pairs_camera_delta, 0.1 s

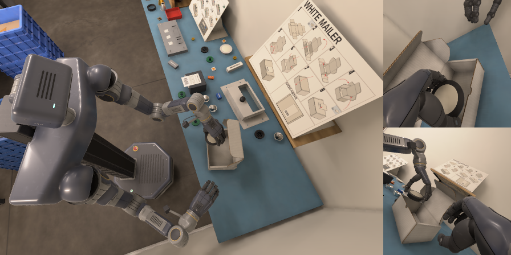R 74 274 827, 44 -26 86, 40 -80 -45, 31, tips 15 24 124, 21 70 125, 4 70 125, -13 71 121, -28 73 109. L 109 55 948, 10 44 89, -71 -60 37, 78, tips 15 -3 124, 22 -97 125, 4 -94 125, -12 -91 121, -27 -92 108. Base. Camera 1824, -2 -38 -93

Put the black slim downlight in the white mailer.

R: position x=+0 y=+0 z=+0 grip=+1 thumb thumb_x=+1 thumb_y=-1 thumb_z=+0 index index_x=+0 index_y=+0 index_z=+0 ring ring_x=+0 ring_y=+0 ring_z=+0 little little_x=+0 little_y=+0 little_z=+0 | L: position x=+27 y=+12 z=+29 rotation rx=+1.7 ry=-1.6 rz=+0.6 grip=-15 thumb thumb_x=+1 thumb_y=-21 thumb_z=-1 index index_x=-1 index_y=+15 index_z=+2 middle middle_x=+0 middle_y=+4 middle_z=+0 ring ring_x=+1 ring_y=+3 ring_z=+0 | base forward=+0 left=+0 turn_left=+0.0
